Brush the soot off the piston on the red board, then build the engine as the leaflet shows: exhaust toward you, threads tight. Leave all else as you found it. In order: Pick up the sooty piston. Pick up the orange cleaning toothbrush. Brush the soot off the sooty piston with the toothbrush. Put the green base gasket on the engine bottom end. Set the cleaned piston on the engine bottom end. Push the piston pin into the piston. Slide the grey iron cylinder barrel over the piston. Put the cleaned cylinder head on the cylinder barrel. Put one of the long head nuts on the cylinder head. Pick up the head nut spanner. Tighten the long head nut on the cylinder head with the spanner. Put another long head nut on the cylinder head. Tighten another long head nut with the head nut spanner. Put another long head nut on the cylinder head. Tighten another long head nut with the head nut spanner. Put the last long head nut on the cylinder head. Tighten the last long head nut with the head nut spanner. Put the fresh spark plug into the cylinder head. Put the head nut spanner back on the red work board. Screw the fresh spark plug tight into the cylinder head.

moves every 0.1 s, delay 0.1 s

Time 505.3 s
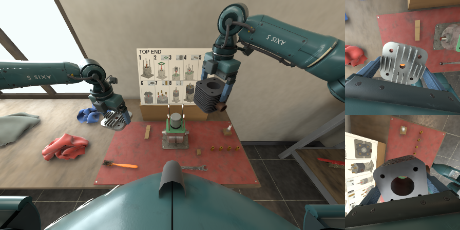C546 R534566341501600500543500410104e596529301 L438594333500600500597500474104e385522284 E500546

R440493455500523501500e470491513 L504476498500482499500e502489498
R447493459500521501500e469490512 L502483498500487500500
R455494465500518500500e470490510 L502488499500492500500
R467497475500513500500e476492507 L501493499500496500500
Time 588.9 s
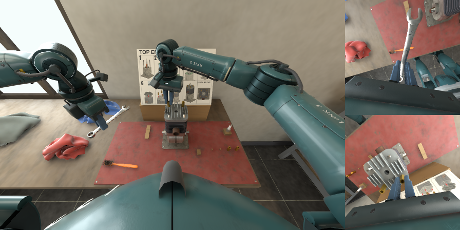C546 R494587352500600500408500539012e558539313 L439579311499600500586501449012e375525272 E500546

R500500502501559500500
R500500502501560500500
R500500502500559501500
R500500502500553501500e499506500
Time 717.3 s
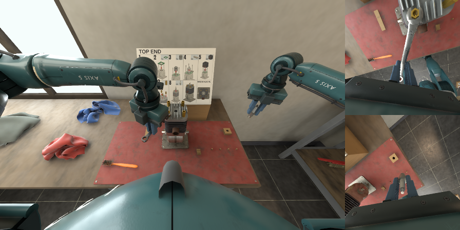C546 R589593343500600499594500465020e622543276 L479587313496600499583503445012e408527304 E500546

L478499516501519502500e488498493
L479499518502519503500e490498494
L480499519502519503500e492499495
L481499521502519502500e492500495
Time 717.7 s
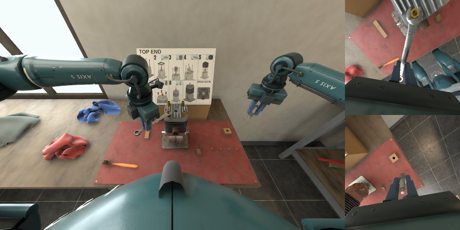C546 R589593343500600499594500465020e622543276 L474587318496600500565503424012e403528301 E500546

L483499522502519502500
L484499524503519502500
L486499525503519502500
L488499524503517502500
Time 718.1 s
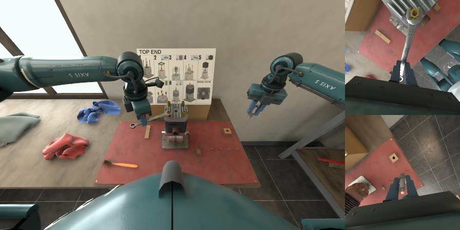C546 R589593343500600500594500465020e622543276 L470587324496600501543502410012e401529300 E500546

L490499522503514501500
L492499518503509501500
hold
L495499511
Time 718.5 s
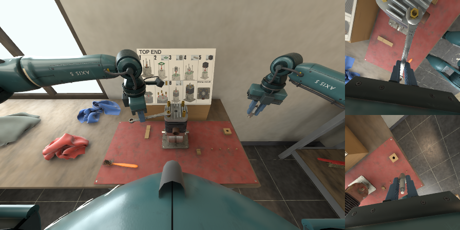C546 R589593343500600500594500465020e622543276 L468587328497600501528502404012e400530300 E500546

hold
hold
L495499512503503501500
L494499514503505501500
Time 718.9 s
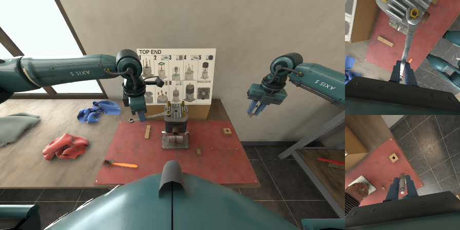C546 R589593343500600500594500465020e622543276 L468587328497600501528502404012e400530300 E500546

L494499515504506501500
L495499516504506501500
L495499516504506501500
L495499516504506501500
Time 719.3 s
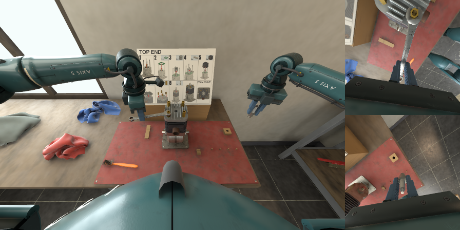C546 R589593343500600500594500465020e623543276 L468587330497600501521502402012e400530300 E500546

L496499516504506501500
L496499516504506501500
L496499516504506501500
L496499517504506501500
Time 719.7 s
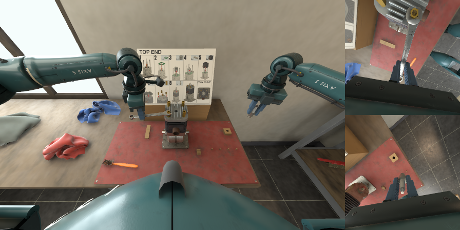C546 R589593343500600500594500465020e623543276 L467587331497600501515502401012e401530301 E500546

L497499517504506501500
L497499517504506501500
L497499517504506501500
L498499517504506500500
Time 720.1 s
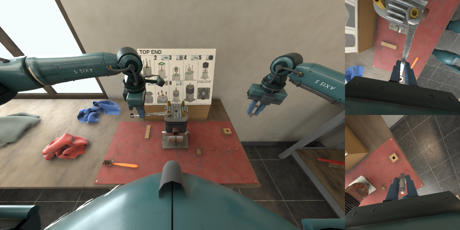C546 R589593343500600500594500465020e623543277 L467587333497600502508502400012e401530301 E500546

L498499517504506500500
L499499517504507500500
L499499517504507500500
L499499517504506500500
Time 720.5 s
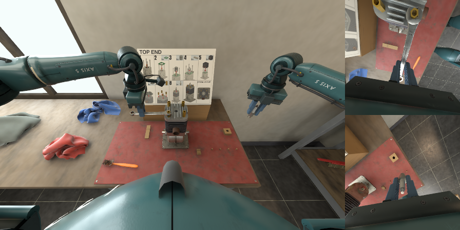C546 R589593343500600500594500465020e623543277 L467587335497600502500502400012e402530301 E500546

L500499517504506500500
L500499517504507500500
L500499518504507500500
L501499517504506500500
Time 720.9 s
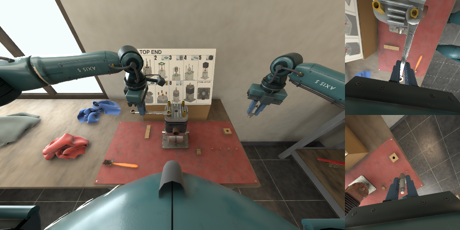C546 R589593343500600500594500465020e623543277 L467587337497600502494502400012e403531302 E500546

L501499517504506500500
L501499518504506500500
L502499518504507500500
L502499517504507500500
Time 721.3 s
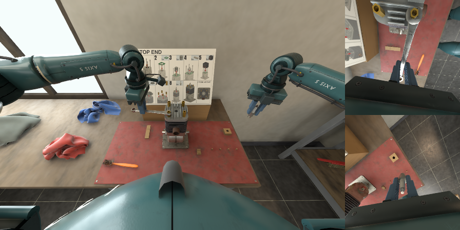C546 R589593343500600500594500465020e623543277 L467587339497600502487501401012e403531302 E500546

L502499517504506500500
L503499517504506500500
L503499518504507500500
L503499518504507499500
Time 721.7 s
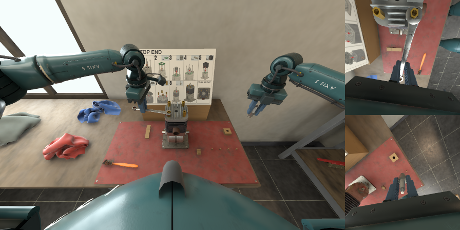C546 R589593343500600500594500465020e623543277 L467587341497600502480501402012e405531303 E500546

L504499517504506499500
L504499517504506499500
L504499518505507499500
L505499518505507499500
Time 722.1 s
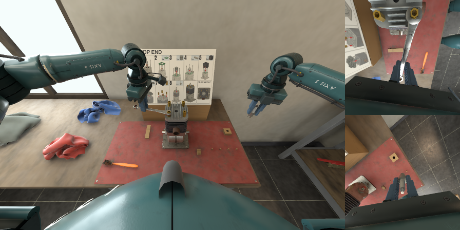C546 R589593343500600500594500465020e623543277 L468587343497600502473501404012e406531304 E500546

L505499517504507499500
L505499517504507499500
L506499517504507499500
L506499517505507499500
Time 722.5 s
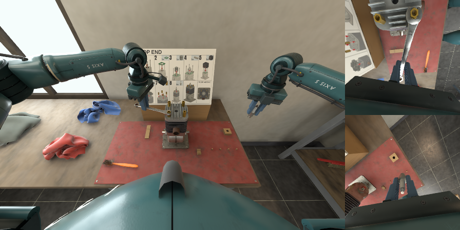C546 R589593343500600500594500465020e623543277 L468587345498600502467501406012e407531304 E500546

L506499517505507499500
L507499517504507499500
L507499517504507499500
L508499517505507498500
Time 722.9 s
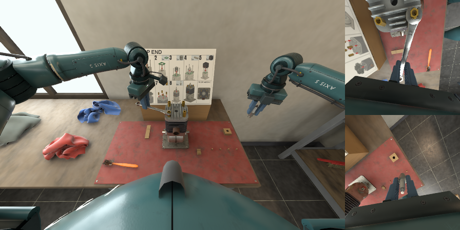C546 R589593343500600500594500465020e623543277 L469588347497600502460501408012e408532305 E500546

L508498517505507498500
L508498517505507498500
L509498517504507498500
L509498517505507498500
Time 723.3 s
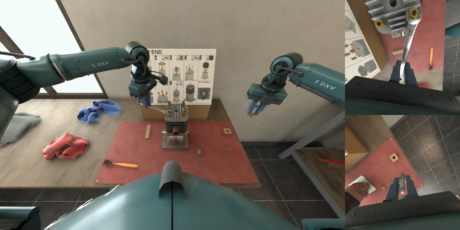C546 R589593343500600500594500465020e623543277 L470588348497600502455500411012e410532306 E500546

L501502503500500500500
hold
hold
hold
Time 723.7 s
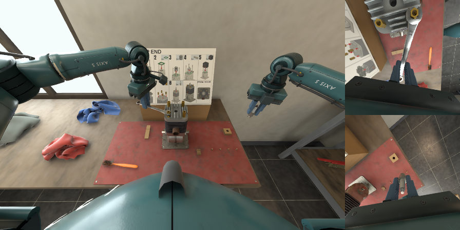C546 R589593343500600499594500465020e623543276 L469588347497600500456498410012e409532305 E500546

hold
L504501507
L506501510502504500500
L507501513502505500500
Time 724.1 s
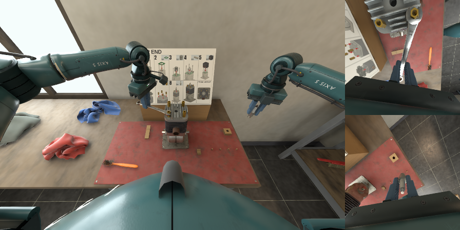C546 R589593343500600500594500466020e623543276 L469588347497600499456498410012e410532305 E500546

L508501514502505499500
hold
L507501514
hold
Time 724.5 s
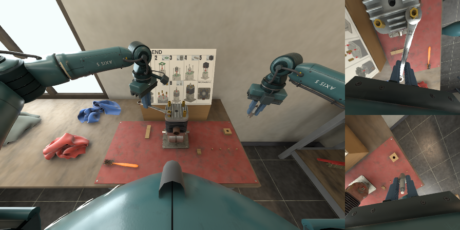C546 R589593343500600500594499466020e623543277 L470588348496600497455495411012e412532307 E500546

hold
L506500511506502498500
L505500508507500498500
L503499505507497497500
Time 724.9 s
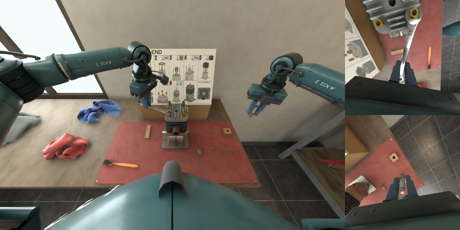C546 R589593343500600500594500465020e623543277 L470588348496600499455497411012e412532306 E500546

L501499501506496497500
L500499499505495497500
L499499497504495498500
hold
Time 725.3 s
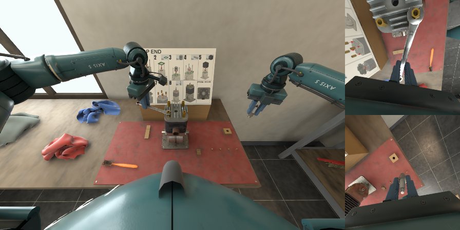C546 R589593342500600499594500465020e623543276 L469588346498600505460504409012e407532304 E500546

hold
L500499500500499500500
hold
hold
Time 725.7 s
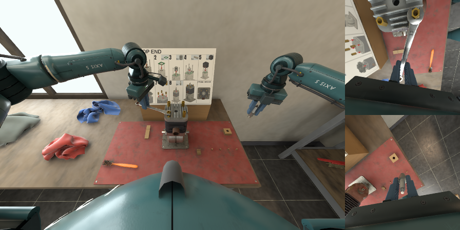C546 R589593343500600499594500465020e623543276 L469587346498600506462505408012e406531303 E500546

hold
hold
L500500501
hold
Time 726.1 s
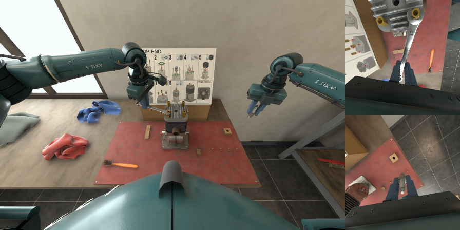C546 R589593343500600499594500465020e623543276 L469587346498600506462505408012e406531303 E500546

hold
L491500502
L484500503
L478497503
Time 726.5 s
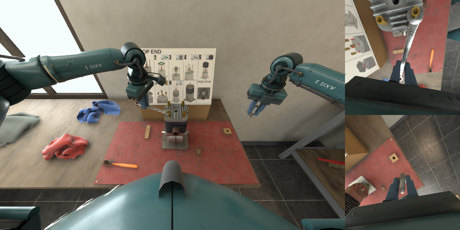C546 R589593343500600499594500465020e622543276 L466587346498600506462505408012e405532303 E500546

L481493503
L485485501
L491479499
L500483493500499500500
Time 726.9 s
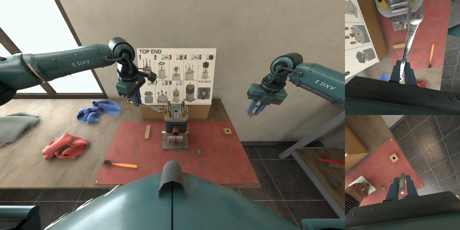C546 R589593342500600499594500465020e623543276 L459583347498600507462505407012e400531300 E500546

L510491487499497500500
L523499479499495500500
L534504470499494500500
L544509462499492500500
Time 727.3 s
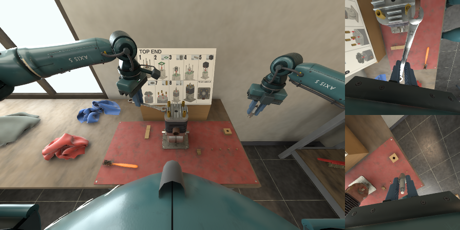C546 R589593342500600499594499465020e623543276 L466580340498600506467505406012e401528300 E500546

L551510456499491499500e528496514
L554510454498490499500
L555510453498490499500
L553511454498490500500
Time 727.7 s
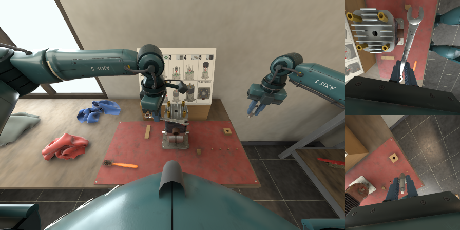C546 R589593343500600499594499466020e623543276 L487584322498600504480504402012e413527306 E500546

L550512456499491500500
L541517464499492500500
L532525472499494499500
L521537483500496499500
